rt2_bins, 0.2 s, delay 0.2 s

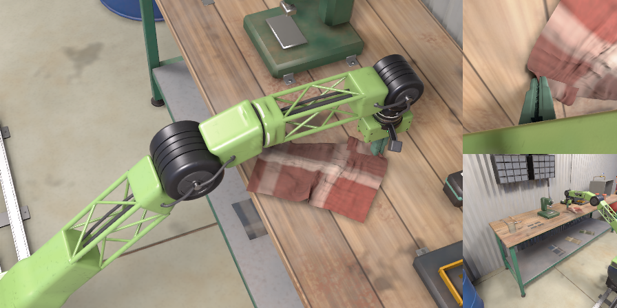R 1042 6 891, 0 0 -100, -100 -1 0, 2. Base. Camera 388 -776 2168, 21 56 -80, 94 -35 0

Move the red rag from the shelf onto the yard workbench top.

0 129 127 130 128 128 128 171 128 128 128
